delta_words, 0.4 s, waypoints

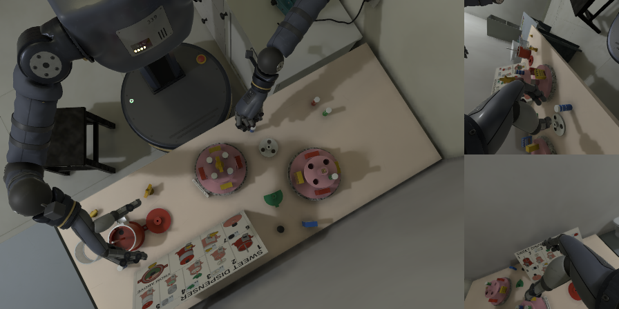R -205 790 -65, 82 54 17, 8 18 -98, 96, tips 15 -12 123, 21 106 124, 4 106 125, -13 107 122, -28 104 102. L 65 1103 247, 28 85 -44, 84 0 54, 34, tips 15 -22 124, 24 -71 125, 6 -71 126, -10 -40 66, -21 -39 60. Camera 1201, 0 99 13, 100 0 0

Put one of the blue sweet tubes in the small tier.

R right 0 L left 4 down 12 away 2 tipaway 0 open 1t500500500i500500500m500500500r500500500l500500500
